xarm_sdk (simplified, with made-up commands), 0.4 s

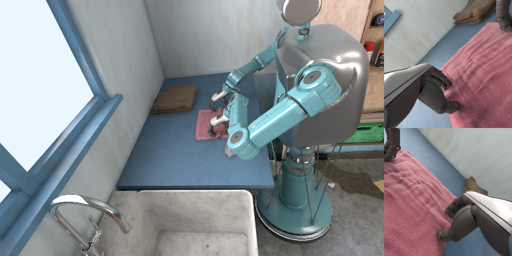R 426 -205 867, 3 1 -100, 100 4 3, 40, tips 14 17 124, 21 72 125, 4 72 125. L 418 13 867, 2 0 -100, -100 -3 -2, 40, tips 15 -17 124, 21 -72 125, 4 -72 125. Base. Camera 316 922 1634, 20 -77 -61, -98 -12 -17
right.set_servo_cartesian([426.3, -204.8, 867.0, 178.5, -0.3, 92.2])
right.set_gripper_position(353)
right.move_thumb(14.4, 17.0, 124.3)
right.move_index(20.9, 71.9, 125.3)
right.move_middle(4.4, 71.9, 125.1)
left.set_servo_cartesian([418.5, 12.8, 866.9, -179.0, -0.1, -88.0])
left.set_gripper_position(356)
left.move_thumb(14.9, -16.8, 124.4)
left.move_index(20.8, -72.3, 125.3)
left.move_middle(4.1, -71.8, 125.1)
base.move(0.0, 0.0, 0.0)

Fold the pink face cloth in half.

right.set_servo_cartesian([426.3, -204.8, 864.0, 178.1, -0.2, 92.2])
right.set_gripper_position(245)
right.move_thumb(15.6, 23.7, 124.4)
right.move_index(20.9, 65.6, 125.2)
right.move_middle(4.4, 64.9, 125.0)
left.set_servo_cartesian([418.8, 13.6, 863.8, -178.5, 0.4, -88.0])
left.set_gripper_position(241)
left.move_thumb(14.7, -23.5, 124.4)
left.move_index(20.7, -66.0, 125.3)
left.move_middle(4.1, -63.9, 125.1)
base.move(0.0, 0.1, 0.0)
